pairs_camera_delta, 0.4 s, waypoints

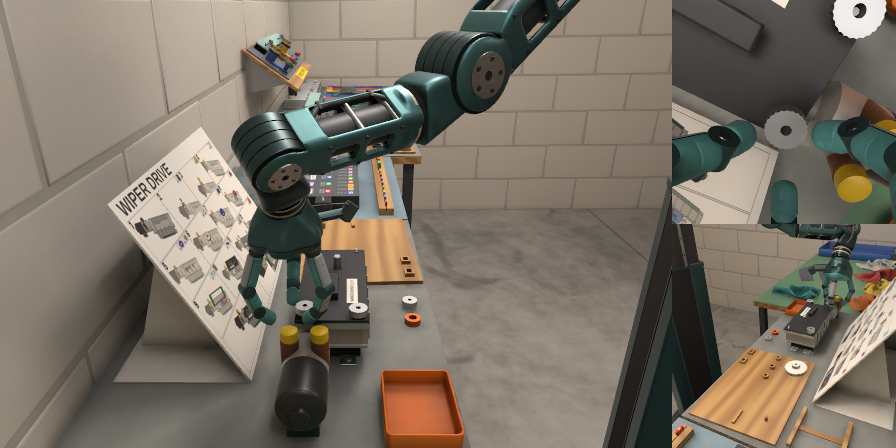R -61 111 689, 2 92 39, -4 39 -92, 41, tips 0 -29 153, 25 14 153, -25 15 153. Base. Camera 1329, -2 -92 -39

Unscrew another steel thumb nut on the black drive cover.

position x=+0 y=-5 z=+9 rotation rx=-0.3 ry=-8.0 rz=-3.4 grip=-1 thumb thumb_x=+0 thumb_y=+0 thumb_z=+0 index index_x=-1 index_y=+0 index_z=+0 middle middle_x=+0 middle_y=+0 middle_z=+0 | base forward=+0 left=+0 turn_left=+0.0
